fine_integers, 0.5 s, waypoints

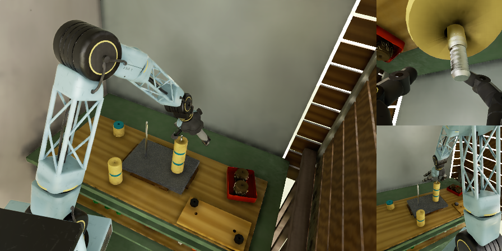R 637 -363 206, 38 -36 -85, 68 73 0, 71, tips 0 -48 175, 30 124 157, 0 46 178, -30 116 165. Camera -345 -345 1062, 77 3 -64, 13 -98 12
63660,-36300,20620,9640,24305,-2699,7103,0,-4837,17532,3034,12444,15728,0,4596,17785,-3034,11569,16462

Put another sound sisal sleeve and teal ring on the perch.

71763,-18184,21959,10919,23808,-3123,7177,0,-4876,17535,3034,12440,15739,0,4631,17788,-3034,12387,15775
